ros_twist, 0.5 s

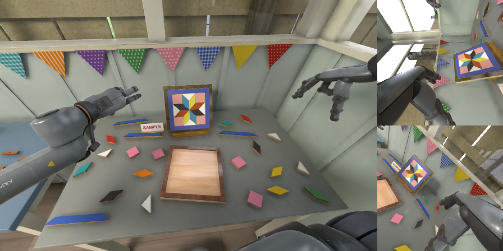R 352 -493 373, 0 0 -100, 100 0 0, 96, tips 17 -13 122, 29 106 123, 6 107 125, -13 40 67. L 622 73 323, 87 -12 -48, -10 91 -39, 96, tips 17 13 122, 29 -106 123, 6 -107 125, -13 -40 67. Base. Camera 129 -24 625, 69 -22 -69, -30 -95 0

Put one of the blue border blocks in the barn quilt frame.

right_twist: {linear: {x: 0.000, y: 0.000, z: 0.000}, angular: {x: 0.00, y: 0.00, z: 0.00}}
right_gripper: {position: 0.096}
right_thumb: {thumb_x: 0.000, thumb_y: 0.000, thumb_z: 0.000}
right_index: {index_x: 0.000, index_y: 0.000, index_z: 0.000}
right_middle: {middle_x: 0.000, middle_y: 0.000, middle_z: 0.000}
right_ring: {ring_x: 0.000, ring_y: 0.000, ring_z: 0.000}
left_twist: {linear: {x: -0.134, y: 0.179, z: -0.276}, angular: {x: -0.57, y: 1.44, z: 1.15}}
left_gripper: {position: 0.096}
left_thumb: {thumb_x: 0.000, thumb_y: 0.000, thumb_z: 0.000}
left_index: {index_x: 0.000, index_y: 0.000, index_z: 0.000}
left_middle: {middle_x: 0.000, middle_y: 0.000, middle_z: 0.000}
left_ring: {ring_x: 0.000, ring_y: 0.000, ring_z: 0.000}
cmd_vel: {linear: {x: 0.000, y: 0.000}, angular: {z: 0.000}}
